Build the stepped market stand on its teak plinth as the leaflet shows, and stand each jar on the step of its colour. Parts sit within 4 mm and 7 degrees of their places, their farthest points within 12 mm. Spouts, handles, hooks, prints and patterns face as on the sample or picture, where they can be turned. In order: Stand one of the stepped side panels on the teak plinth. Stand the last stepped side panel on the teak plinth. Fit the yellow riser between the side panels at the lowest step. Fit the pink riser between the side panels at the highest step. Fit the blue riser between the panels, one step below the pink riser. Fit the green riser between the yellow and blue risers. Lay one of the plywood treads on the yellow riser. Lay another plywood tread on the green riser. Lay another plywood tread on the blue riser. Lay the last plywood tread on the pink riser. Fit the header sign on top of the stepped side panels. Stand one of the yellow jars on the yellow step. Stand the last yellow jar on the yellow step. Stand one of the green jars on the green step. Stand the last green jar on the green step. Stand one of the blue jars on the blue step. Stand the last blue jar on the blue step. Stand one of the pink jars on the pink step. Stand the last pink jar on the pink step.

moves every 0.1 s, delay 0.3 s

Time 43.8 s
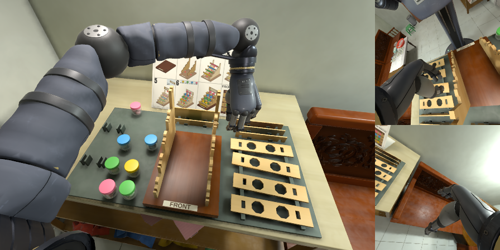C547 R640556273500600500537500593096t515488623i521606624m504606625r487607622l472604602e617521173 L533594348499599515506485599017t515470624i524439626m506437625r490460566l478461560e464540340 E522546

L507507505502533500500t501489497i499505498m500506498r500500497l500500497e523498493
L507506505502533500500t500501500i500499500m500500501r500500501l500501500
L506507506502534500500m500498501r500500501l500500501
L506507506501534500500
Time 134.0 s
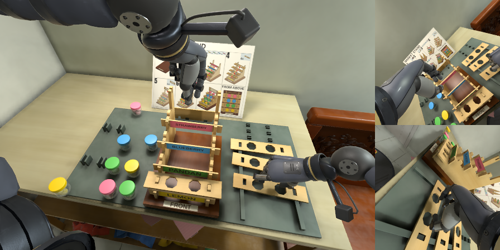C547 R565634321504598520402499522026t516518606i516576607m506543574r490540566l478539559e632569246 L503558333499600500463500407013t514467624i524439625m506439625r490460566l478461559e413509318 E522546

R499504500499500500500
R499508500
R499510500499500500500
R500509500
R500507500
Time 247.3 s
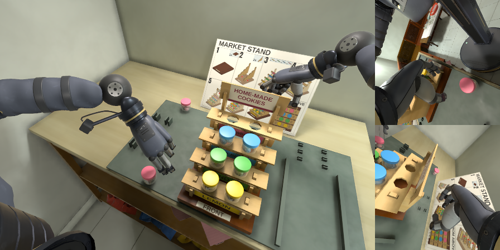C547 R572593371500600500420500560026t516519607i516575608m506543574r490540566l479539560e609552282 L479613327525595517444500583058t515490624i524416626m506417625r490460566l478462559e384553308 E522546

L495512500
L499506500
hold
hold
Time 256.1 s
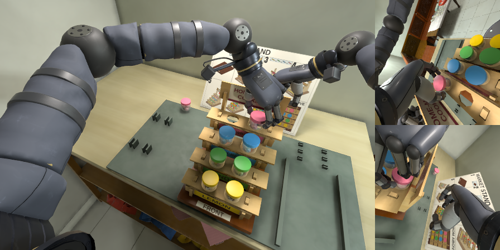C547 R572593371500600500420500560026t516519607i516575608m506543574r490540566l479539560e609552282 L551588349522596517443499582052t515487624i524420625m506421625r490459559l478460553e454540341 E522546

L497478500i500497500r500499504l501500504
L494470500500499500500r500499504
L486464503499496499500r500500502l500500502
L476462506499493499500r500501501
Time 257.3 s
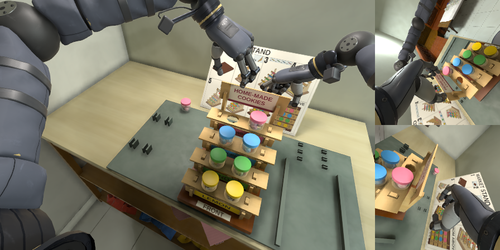C547 R572593371500600500420500560026t516519607i516575608m506543574r490540566l479539560e609553282 L526563362522595521422504563058t515490624i524417625m506416625r490460566l479461560e429530336 E522546

L477521534500486499500
L480524533500486500500
L482527532501486500500
L484527532501486500500
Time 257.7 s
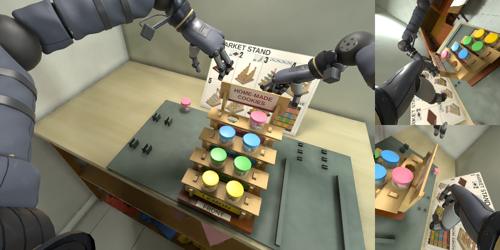C547 R572593371500600500420500560026t516519607i516575608m506543574r490540566l479539560e609553282 L513571379518595525410506543058t515490624i524417625m506416625r490460566l479461560e421535334 E522546

L486530531501487501500
L487531531501487501500
L489534530501486501500
L490535529501486502500
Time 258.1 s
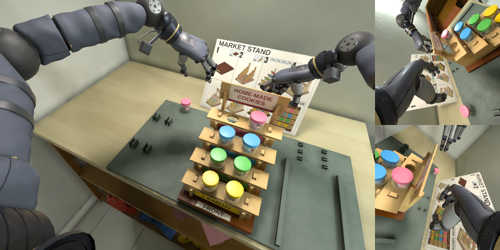C547 R572593371500600500420500560026t516519607i516575608m506543574r490540566l479539560e609553282 L507582391513595529404505526058t515490624i524417625m506416625r490460566l479461560e419539335 E522546

L492536528501487502500e510509505
L493538527500488502500e514509506
L493539525500489502500e515514507
L495540522500491501500
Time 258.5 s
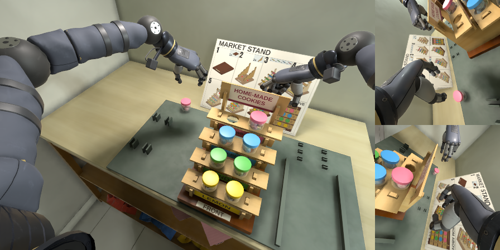C547 R572593371500600500420500560026t516519607i516575608m506543574r490540566l479539560e609552282 L501599406504595531400502504058t515490624i524417625m506416625r490460566l479461560e422544336 E522546

L496537516501494501500
L497532510501496501500
L499524506
L500518502
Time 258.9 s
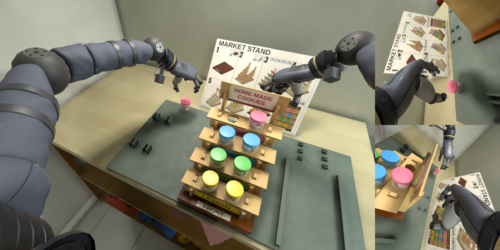C547 R572593371500600500420500560026t516519607i516575608m506543574r490540566l479539560e609552282 L499616414498595531400500492058t515490624i524417625m506416625r490460566l479461560e428551339 E522546

L500510500
hold
L500500500
hold
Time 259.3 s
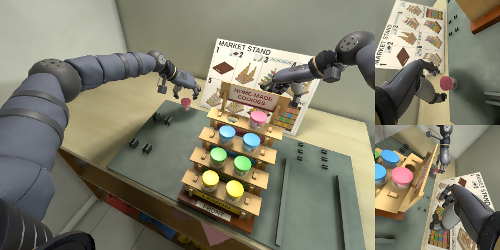C547 R572593371500600500420500560026t516519607i516575608m506543574r490540566l479539560e609552282 L499622415498595531400500491058t515490624i524417625m506416625r490460566l479461560e430556339 E522546

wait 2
L500504500
L500508500
L500510500
L500510501
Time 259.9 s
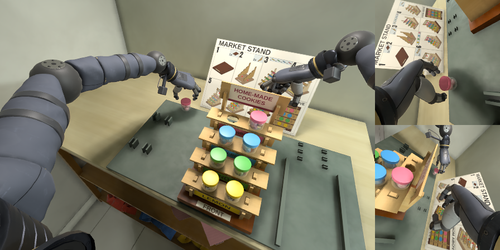C547 R572593371500600500420500560026t516519607i516575608m506543574r490540566l479539560e609552282 L499623415498595531400500491058t515490624i524417625m506416625r490460566l479461560e431556339 E522546

L500509501
L500507500
hold
hold
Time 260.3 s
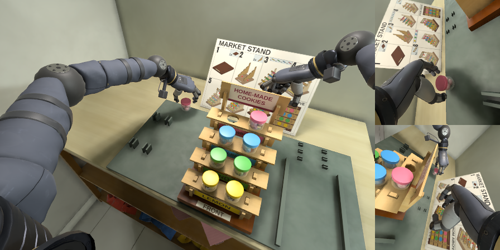C547 R572593371500600500420500560026t516519607i516575608m506543574r490540566l479539560e609552282 L499627415497595531400500491058t515490624i524417625m506416625r490460566l479461560e432559340 E522546

hold
L500500500t500495500i500505500m500505500
L500501500
Lt500495500i500505500m500505500
Lt500496500i500505500m500505500
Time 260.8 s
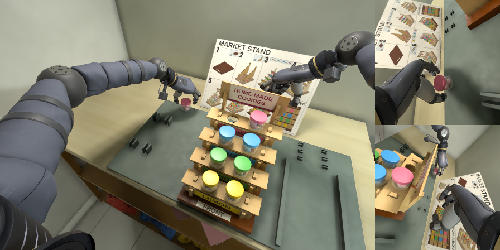C547 R572593371500600500420500560026t516519607i516575608m506543574r490540566l479539560e609552282 L499628415498595531400500491056t515489624i524418625m506417625r490460566l479461560e432559340 E522546

Lt500496500i500505500m500504500
Lt500496500i500505500m500504500
Lt500496500i500505500m500504500
Lt500501500i500501500m500504500
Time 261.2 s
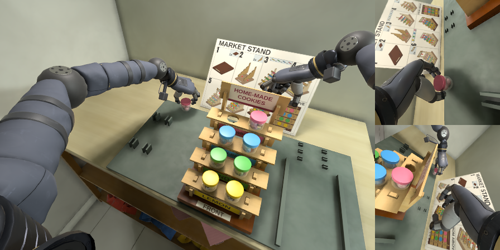C547 R572593371500600500420500560026t516519607i516575608m506543574r490540566l479539560e609552282 L499629415498595531400500491043t515483624i524425625m506425625r490460566l479461560e432559340 E522546

Lm500504501
Lt501495499i499503499m500501500
L500499499t501489498i499505499m500501499r500500497l500500498
L500493499t500492499i500503500m500500499
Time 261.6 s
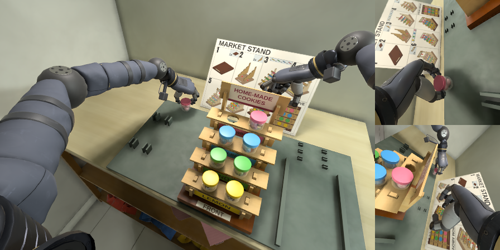C547 R572593371500600500420500560026t516519607i516575608m506543574r490540566l479539560e609552282 L499628415498595531400500491042t515484625i524427626m506428625r490460566l479461560e432559340 E522546

L500483500i500504499m500502499r500500497l501500497
L500472498500501500500t500493499i500505499m500503499r500500497
L500465494500502500500t501492499i499506499r500500497l501499498
L502458487499505501500r500500497l500500498
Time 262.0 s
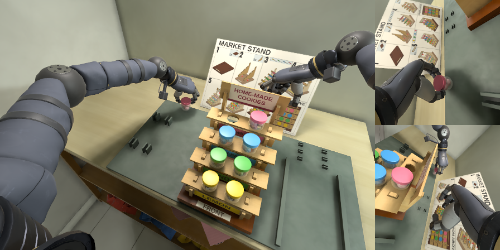C547 R572593371500600500420500560026t516519607i516575608m506543574r490540566l479539560e609552282 L499625415498595531400500491040t515481624i524427626m506427625r490460563l479461557e431557339 E522546

L504455479499508501500t501491499m500503499r500500497l500500498
L505456475499511500500m500504499l500500498
L505458473498513500500t501490499r500499497l500499498
L507460472498514501500t501489498i499507499l500499498
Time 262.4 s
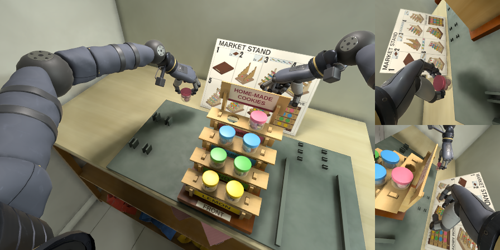C547 R572593371500600500420500560026t516519607i516575608m506543574r490540566l479539560e609552282 L500608410499595531400500498039t515481624i524427625m506427625r490460560l479460555e426548338 E522546

L508461471499514501500m500504499l500499498
L509463470499515501500r499499499
L509464470499515501500l500499499
L510466470499515500500e500485497
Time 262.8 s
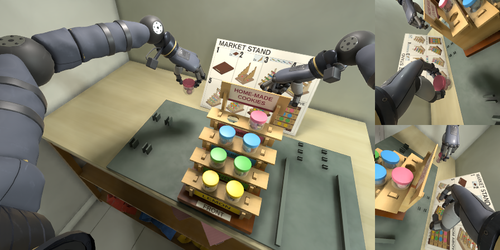C547 R572593371500600500420500560026t516519607i516575608m506543574r490540566l479539560e609552282 L503591398504596529402499518039t515481624i524427626m506427625r490459557l478459552e422541336 E522546

L512467470499516500500r500498499
L514468469499516500500
L516470468500515500500
L517473467500515500500
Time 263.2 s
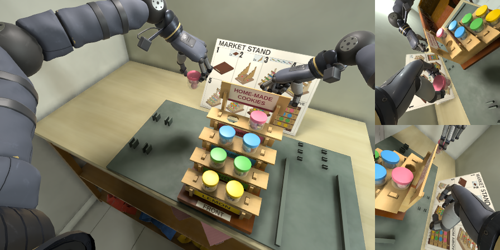C547 R572593371500600500420500560026t516519607i516575608m506543574r490540566l479539560e609552282 L508574383511596527410498543039t515481624i524427626m506427625r490457556l478458551e422535335 E522546

L520475466500515500500
L524481466500515499500
L528488466500514499500
L530500471500513499500
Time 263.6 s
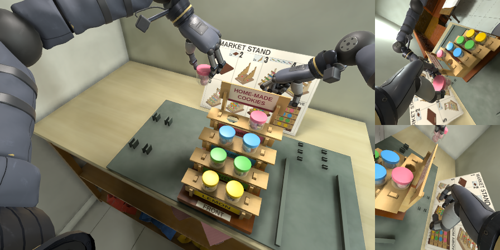C547 R572593371500600500420500560026t516519607i516575608m506543574r490540566l479539560e609553282 L517563369517596524422498562039t515481624i524427626m506427625r490457556l478458551e426530335 E522546

L530513477500512499500
L526527485500511499500
L521537491500510499500
L514538496500507499500
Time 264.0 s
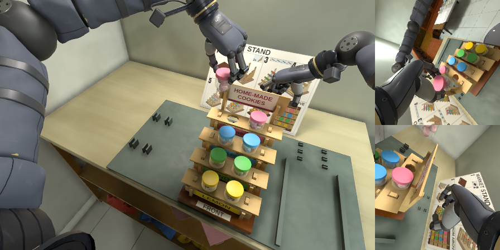C547 R572593371500600500420500560026t516519607i516575608m506543574r490540566l479539560e608553282 L528563358522595521434499575039t515481624i524427626m506427625r490457556l478458551e434530337 E522546

L508533499500504499500e506514504
L503525500e502508502
L501517499
L500509499
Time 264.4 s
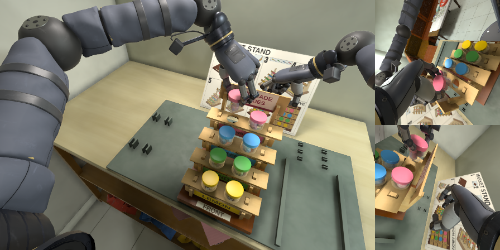C547 R572593371500600500420500560026t516519607i516575608m506543574r490540566l479539560e608552282 L535579355525595518442499582039t515481624i524427626m506427625r490457556l478458551e439537340 E522546

hold
hold
hold
L500500500499500501500
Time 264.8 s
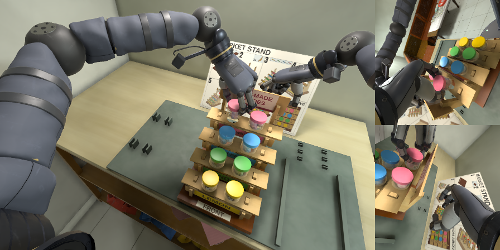C547 R572593371500600500420500560026t516519607i516575608m506543574r490540566l479539560e609553282 L535584355525595518442499582039t515481624i524427626m506427625r490457556l478458551e439538340 E522546

L500502501496500503500
L501503502496500504500
L501503501
L500504500
L499505499
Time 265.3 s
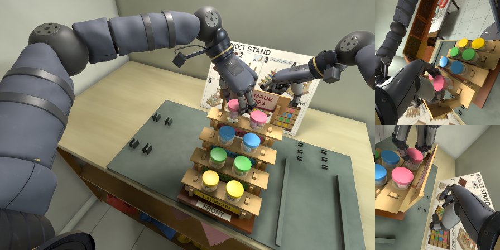C547 R572593371500600500420500560026t516519607i516575608m506543574r490540566l479539560e609553282 L535584356522596515443501582039t515481624i524427626m506427625r490457556l478458551e442539340 E522546

L499505500
L500505500
L501505500
L500505500
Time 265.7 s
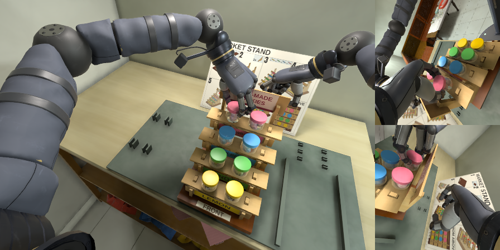C547 R572593371500600500420500560026t516519607i516575608m506543574r490540566l479539560e609553282 L535586356522597515443501582039t515481624i524427626m506427625r490457556l478458551e442539341 E522546

L500503500t502489499m500505499
hold
L500500499
hold
